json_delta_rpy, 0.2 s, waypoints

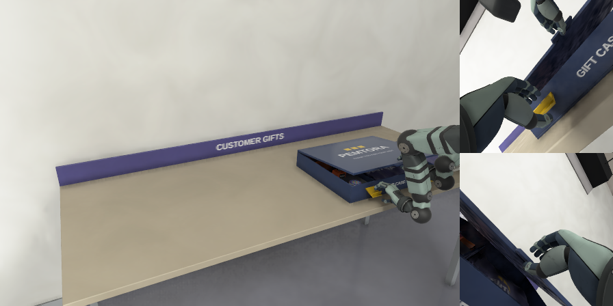R 546 13 154, 88 0 -48, 48 -1 88, 21, tips 13 22 104, 18 56 105, 3 56 105, -11 57 102. L 489 162 59, 82 -1 -58, -58 0 -82, 40, tips 13 -13 104, 17 -65 105, 3 -65 105, -10 -66 102. Base. Camera -443 1266 813, 84 -36 -40, -40 -92 -1

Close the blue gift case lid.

{"right": {"position": {"x": 0.2, "y": 0.6, "z": -2.9}, "grip": 0.22, "thumb": {"thumb_x": 0.0, "thumb_y": 4.4, "thumb_z": -0.5}, "index": {"index_x": 0.0, "index_y": -0.3, "index_z": -0.1}, "middle": {"middle_x": 0.0, "middle_y": 0.1, "middle_z": 0.0}, "ring": {"ring_x": 0.6, "ring_y": -0.8, "ring_z": -0.3}}, "left": {"position": {"x": -0.2, "y": -0.1, "z": 0.1}, "thumb": {"thumb_x": 0.3, "thumb_y": 0.0, "thumb_z": -0.2}, "index": {"index_x": 0.1, "index_y": -0.2, "index_z": -0.1}, "middle": {"middle_x": 0.0, "middle_y": -0.4, "middle_z": 0.7}, "ring": {"ring_x": 0.0, "ring_y": 0.2, "ring_z": 0.0}}, "base": {"forward": -0.1, "left": -0.1, "turn_left": 0.0}}
